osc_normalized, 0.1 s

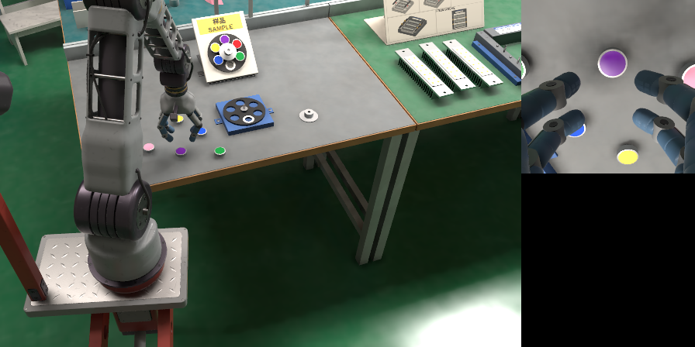R 720 -110 67, 0 0 -100, 6 100 0, 44, tips 18 -30 147, 18 30 147, -18 30 147, -18 -30 147. Base. Camera -435 -231 1084, 69 -6 -72, -8 -100 1

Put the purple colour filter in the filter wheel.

[-0.002, 0.010, -0.027, 0.000, 0.000, 0.000, 0.30, 0.000, 0.000, 0.000, 0.000, 0.000, 0.000, 0.000, 0.000, 0.000, 0.000, 0.000, 0.000, 0.000, 0.000, 0.000]
